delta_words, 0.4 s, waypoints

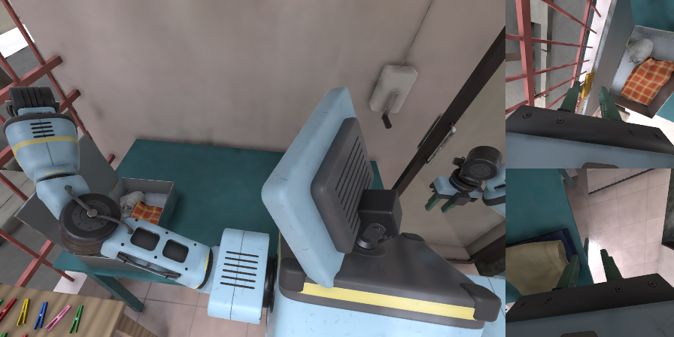R 605 666 449, 0 100 0, 99 0 -13, 40. L -552 508 484, -37 93 3, 92 37 -8, 35. Base. Camera 1569, 1 74 68, 100 -2 0

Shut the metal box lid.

R left 1 down 1 near 1 tipaway 0 L down 25 tipaway 0 B500500500
